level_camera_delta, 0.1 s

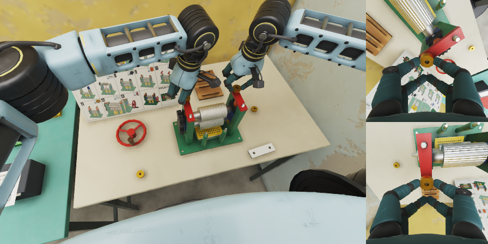R 171 422 388, -3 99 16, -98 0 -18, 21, tips 19 -19 130, 19 18 131, -19 5 127, -19 -6 127. L -7 421 340, -16 98 7, -45 0 -89, 20, tips 19 18 130, 19 -18 131, -19 -6 126, -19 6 126. Base. Camera 649, 0 87 50, 100 0 0

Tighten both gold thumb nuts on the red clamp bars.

R506500500501542500485t500513496i500478490m500492496r500508496 L504500505500541500485t500485494i500523490m500508496r500492496 B500500500
